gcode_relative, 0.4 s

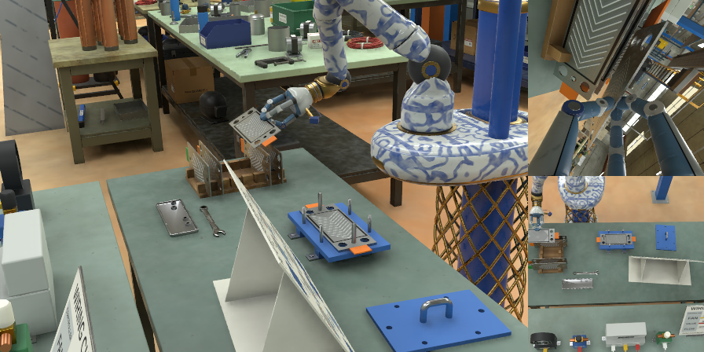R 444 -247 147, 94 1 -34, 34 1 94, 0, tips 0 -11 144, 7 3 143, -2 2 145. Base. Camera 1025 1493 703, -29 -88 -37, -94 33 -5

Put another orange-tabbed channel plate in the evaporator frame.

G91 G1 X3.3 Y8.2 Z-16.5 A0.0 B0.0 C0.0 S19.5
